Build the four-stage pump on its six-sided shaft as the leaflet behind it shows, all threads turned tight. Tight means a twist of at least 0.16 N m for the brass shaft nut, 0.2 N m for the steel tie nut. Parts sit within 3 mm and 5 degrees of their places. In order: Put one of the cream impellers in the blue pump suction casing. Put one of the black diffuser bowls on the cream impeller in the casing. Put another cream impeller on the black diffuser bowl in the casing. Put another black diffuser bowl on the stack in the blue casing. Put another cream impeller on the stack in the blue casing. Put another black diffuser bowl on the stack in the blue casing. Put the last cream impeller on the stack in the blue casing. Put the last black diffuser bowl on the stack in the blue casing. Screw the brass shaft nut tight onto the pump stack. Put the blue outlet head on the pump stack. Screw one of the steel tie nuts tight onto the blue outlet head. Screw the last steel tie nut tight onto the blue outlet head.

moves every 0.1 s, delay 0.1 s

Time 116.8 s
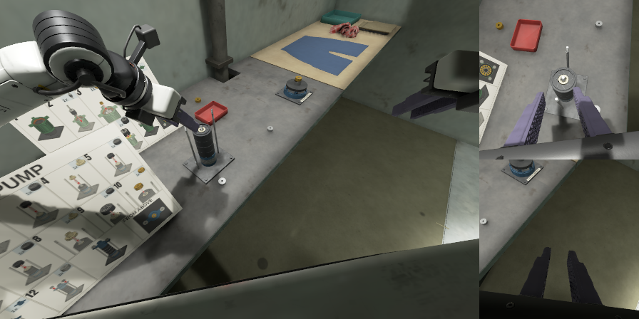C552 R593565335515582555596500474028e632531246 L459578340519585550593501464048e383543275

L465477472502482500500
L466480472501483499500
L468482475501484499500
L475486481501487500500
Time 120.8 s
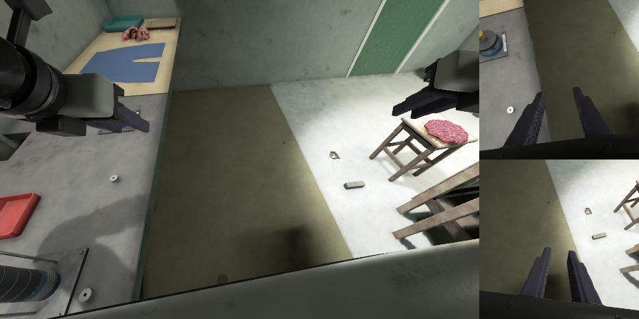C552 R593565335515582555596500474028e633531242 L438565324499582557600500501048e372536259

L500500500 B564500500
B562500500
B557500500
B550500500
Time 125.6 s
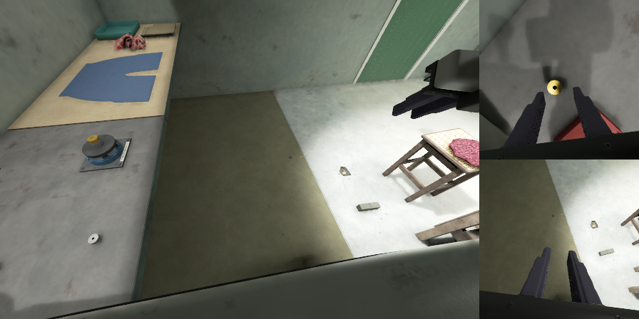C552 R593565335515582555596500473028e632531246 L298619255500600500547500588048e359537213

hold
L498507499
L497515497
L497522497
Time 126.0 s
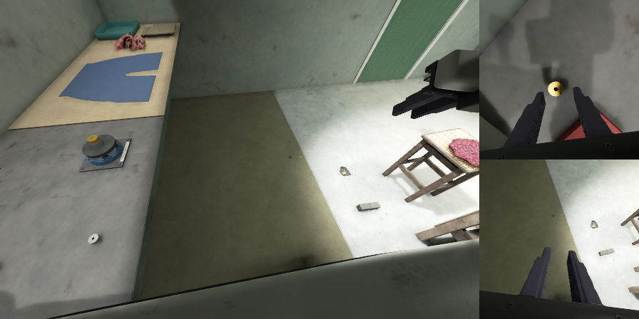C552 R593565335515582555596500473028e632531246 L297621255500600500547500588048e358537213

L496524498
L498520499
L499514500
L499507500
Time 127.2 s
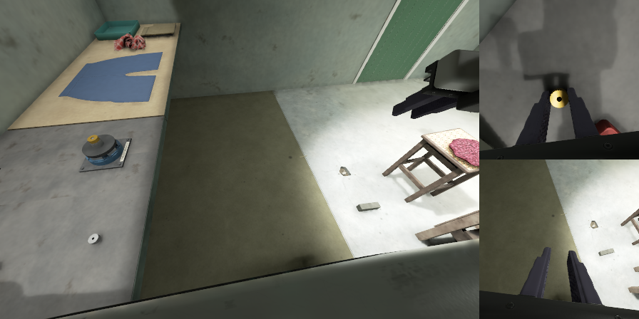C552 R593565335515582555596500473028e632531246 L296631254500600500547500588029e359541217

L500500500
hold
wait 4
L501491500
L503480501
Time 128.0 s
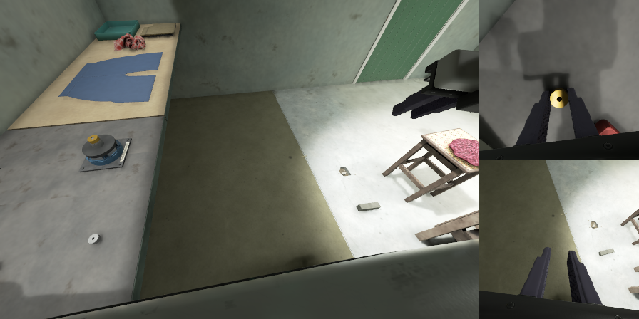C552 R593565335515582555596500473028e632531246 L296631254500600500547500588029e359541217

L511470505500499500500
L521466511500498500500
L532472518500497500500
L542481523500496499500
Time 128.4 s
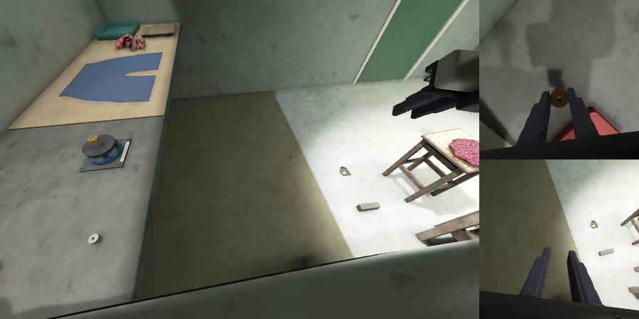C552 R593565335515582555596500473028e632531246 L301620257499600500546500589029e359535210

L546486525500496499500
L547487525500496499500
L547488525500496498500e500500496
L548489526500496498500e500503500
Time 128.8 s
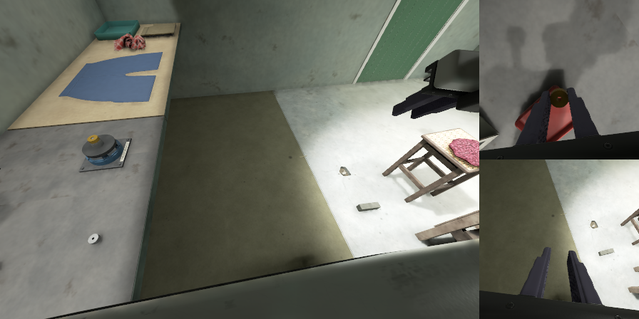C552 R593565335515582555596500473028e632531246 L320612267498600500540500592029e360531203

L547489526500496499500e499503503
L547489525500496499500e498504508
L547488526500495499500
L547488526500495499500
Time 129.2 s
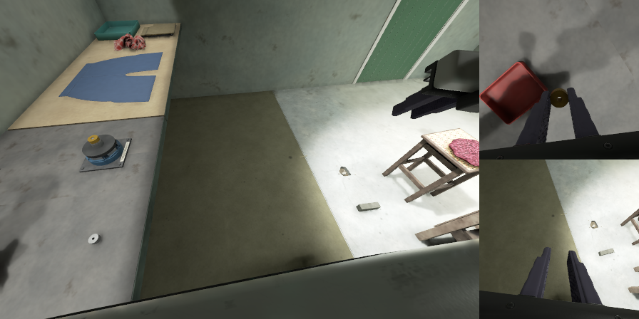C552 R593565335515582555596500473028e632531246 L341607278499600500535500594029e360533204

L546488526500496499500
L546488525500496499500
L547488525500496499500
L547488525500496500500
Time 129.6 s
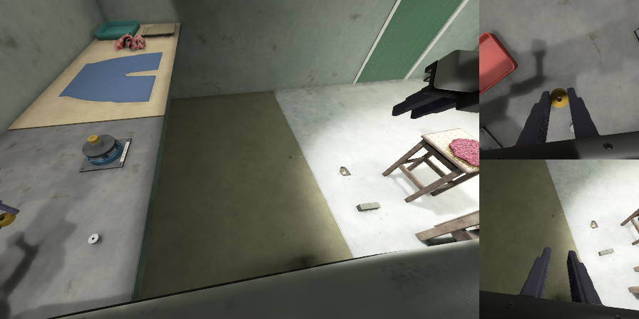C552 R593565335515582555596500473028e632531246 L359602287499600500529500596029e359535213

L546487526500496500500
L546488526500496499500
L547488525500496499500e505505540
L547488525500496500500e508501543
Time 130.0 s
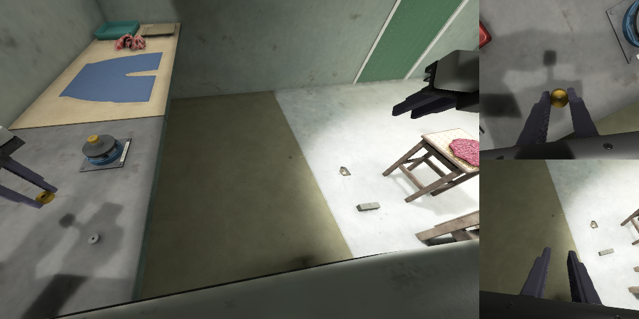C552 R593565335515582555596500473028e632531246 L382596300500600500522500598029e359540228

L547488526500496500500e512502546
L546488525500496499500
L546488525500496499500
L547488525500496500500e522495545
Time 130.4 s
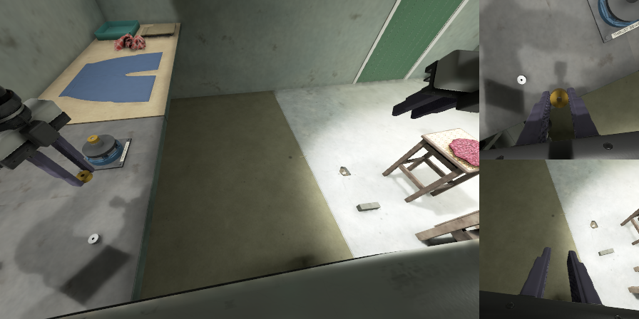C552 R593565335515582555596500473028e632531246 L403591310500600500516500599029e364541248

L547488526500496500500e524487543
L546487526501495500500e525481538
Re499496498 L546487525501495499500e528483536
L546487525501496499500e531482534
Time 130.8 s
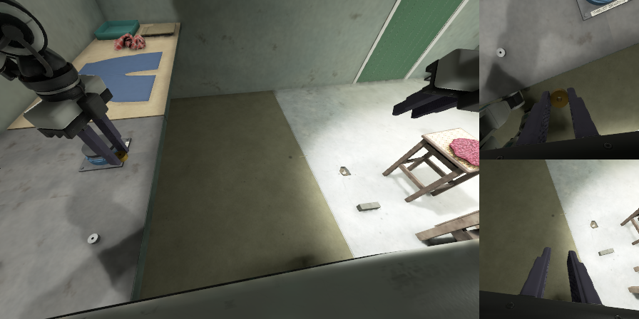C552 R593565335515582555596500473028e632531246 L424586321499600499509501600029e375536267

Re500503501 L546489525501496500500e534481532
L547488526501496500500e538483530
L547488525500496500500
L546486525501496499500
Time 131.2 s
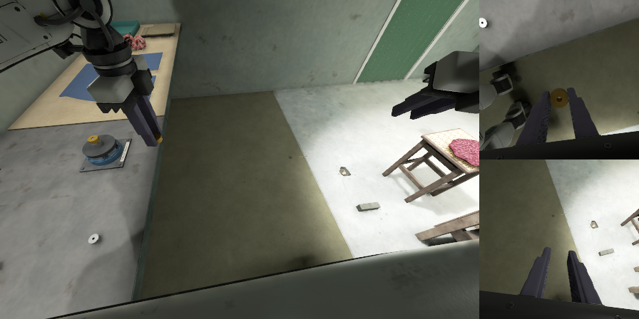C552 R593565335515582555596500473028e632531246 L444580332499600500502500600029e391528282

L543488524501496500500
L540489523501497500500
L531492518501497500500
L521495512
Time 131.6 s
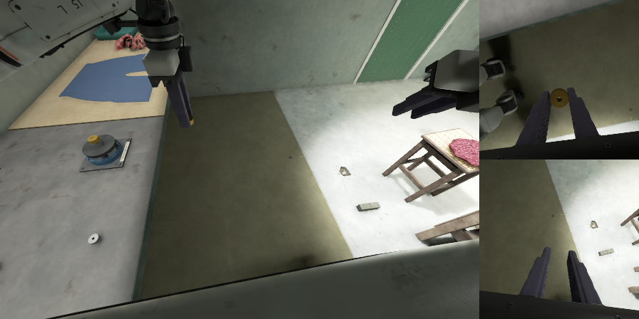C552 R593565335515582555596500473028e632531246 L462576341499600499497501600029e412524292

L510497506
hold
hold
hold
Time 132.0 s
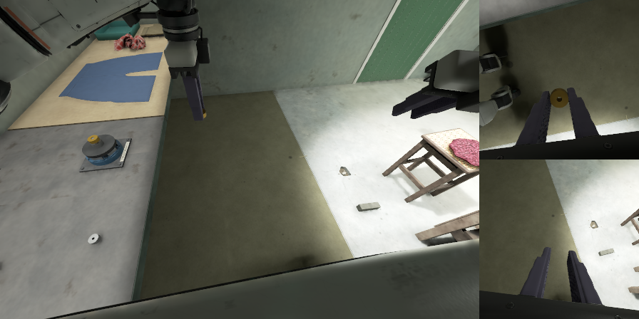C552 R593565335515582555596500473028e632531246 L470574346499600500495500600029e418522293

B499500500
B492500500
B479500501
B465500502
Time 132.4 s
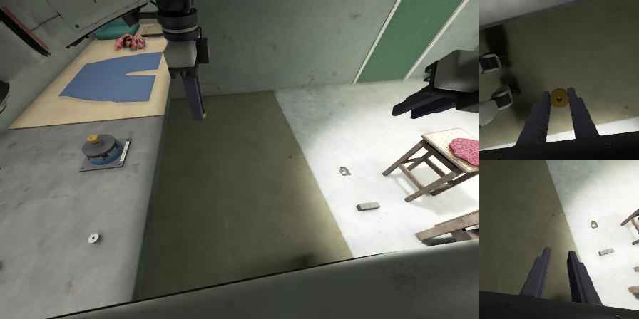C553 R593565335515582555596500473028e632531245 L470574345500600500495500600029e418522293

B453500502
B445500503
B442500503
B442500503
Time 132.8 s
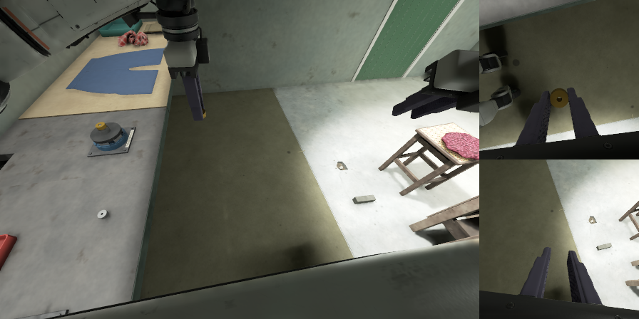C552 R593565335515582555596500473028e632531246 L470574345499600500495500600029e418523293

B446500503
B454500502
B465500501
B478500501
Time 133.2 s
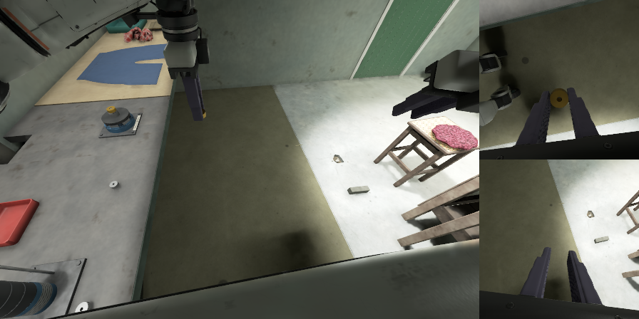C552 R593565335515582555596500473028e632531246 L470573346499600501495499600029e418523294

B492500502
B500500506
B502500514
B501500523
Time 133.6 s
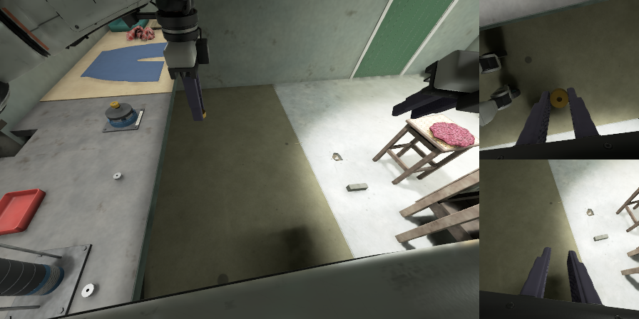C552 R593565335515582555596500474028e632531246 L470574346499600500495500600029e418523293

R499499499 B500500533
B499500542
R499500501 L499500500 B499500550
B499500556
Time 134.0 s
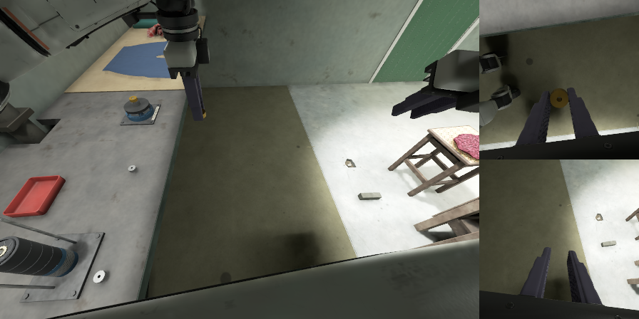C552 R592565335515582555596500474028e632531246 L470574345499600500495500600029e418523293

B500500563
R499500500 L499500500500499500500 B500500568
R499500501 B500500573
B500500576
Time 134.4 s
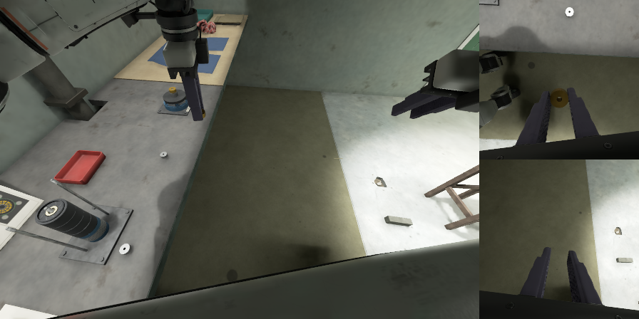C552 R592565335515582555596500473028e631531250 L469574345500600500495500600029e415523291

B500500579
B500500580
B500500580
B500500579
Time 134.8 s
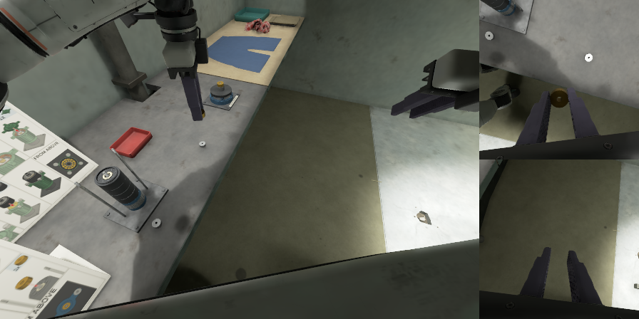C552 R592565336515582555596500473028e632532247 L469574345500600500494500600029e417523293

B500500576
B500500573
B500500569
B500500563
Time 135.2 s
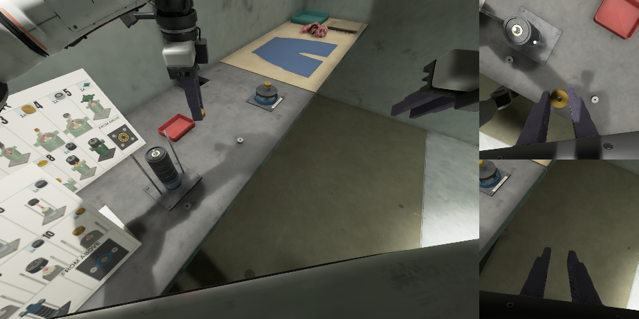C552 R592565336515582555596500473028e631532250 L469574345500600500494500600029e415523291

B500500557
B500500550
B500500542
R501500499 L501499500 B500500533
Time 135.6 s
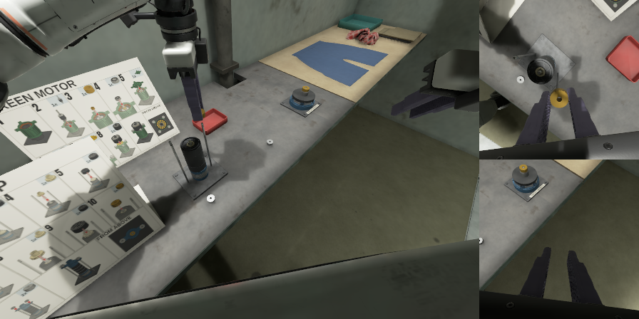C552 R592565336515582555596500473028e632532247 L469574345500600500494500600029e417523293

B500500524
B500500515
R501500499 L501500500500501500500 B500500507
hold
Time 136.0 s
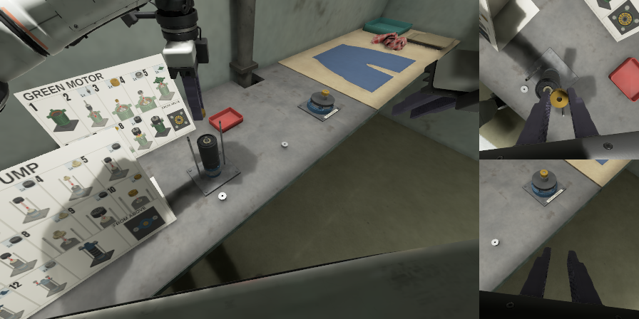C552 R593565335515582555596500473028e632531247 L470573345500600500494500600029e417523293

hold
hold
L500500500
hold
hold
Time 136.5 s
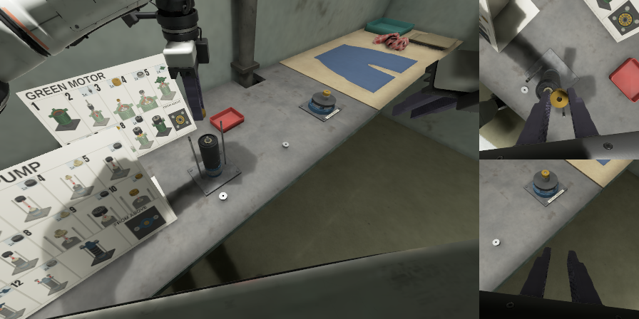C552 R593565335515582555596500474028e632531246 L470574345500600500495500600029e418523293

L502506496
L504512491
L506518487
L508521486
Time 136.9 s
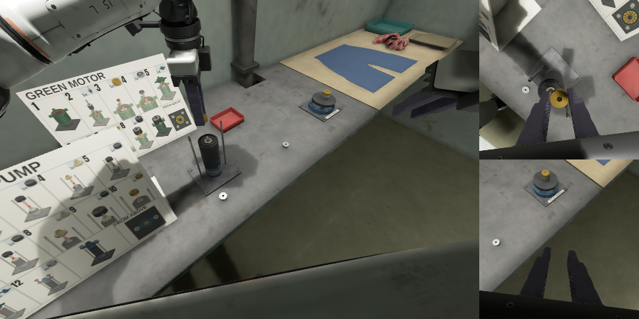C552 R593565335515582555596500474028e632531246 L471577343500600501495499600029e417524293

L506521489
L503517494
L501513498
L500509500
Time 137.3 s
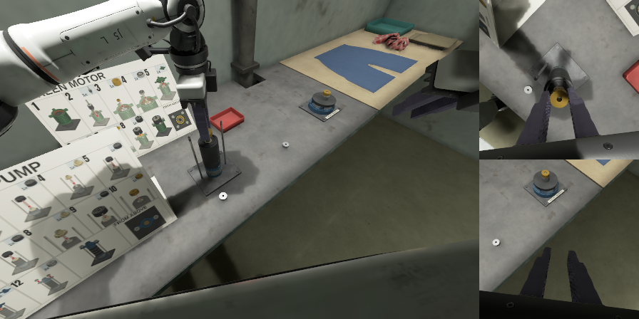C552 R593565335515582555596500473028e632531246 L473586339500600500495500600029e414529293

L500507500
L500507500
hold
hold
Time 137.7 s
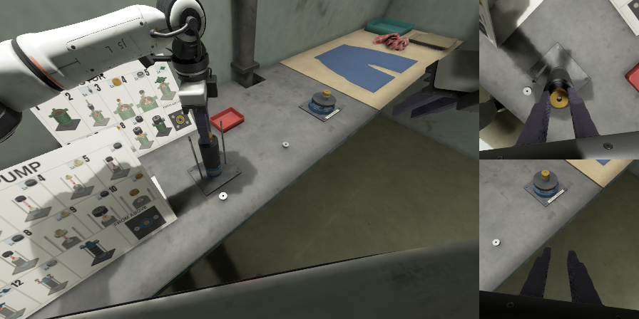C552 R593565335515582555596500473028e632531246 L473588339500600500495500600029e414530293

hold
L500503500500522500500
L500503500500544500500
L500503500500552500500
L500503499500552500500
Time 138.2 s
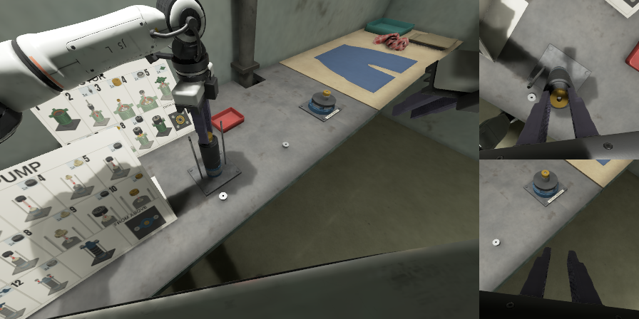C552 R593565335515582555596500473028e632531246 L473588339500600501527500596029e414530293

L500503499500552500500
L500503499499553500500
L500503498499553500500
L500503498500553500500
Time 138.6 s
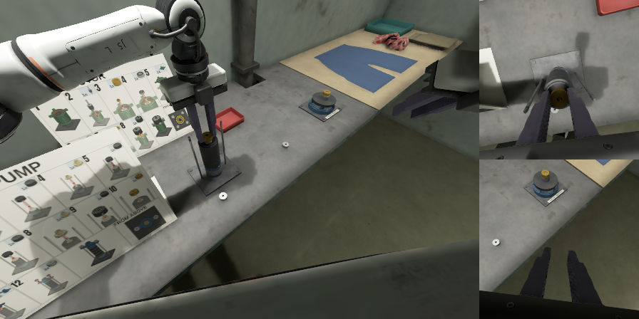C552 R593565335515582555596500473028e632531246 L473588339500600501582499558029e414531293

L499503498499553500500
L499503498499553501500
L498503498499552501500
L498503498499552500500
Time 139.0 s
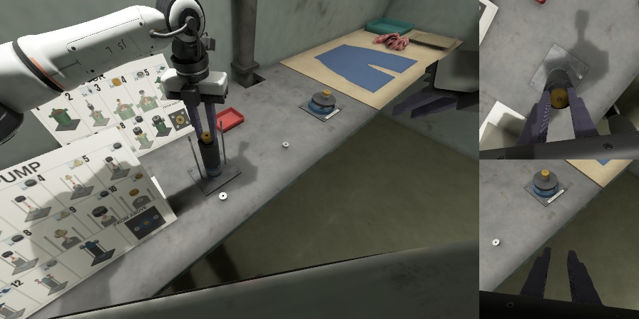C552 R593565335515582555596500473028e632531246 L473588339501600501596499473029e414531293

L498503498499553501500
L497503498500553501500
L497503498500552501500
L497503499499552501500
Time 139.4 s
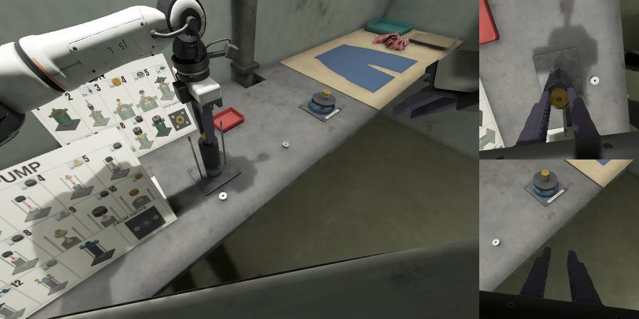C552 R593565335515582555596500473028e632531246 L474588339501600500549500413029e414531293

L497503499499553501500
L497503499500553501500
L496503500500552501500
L497503500500552501500
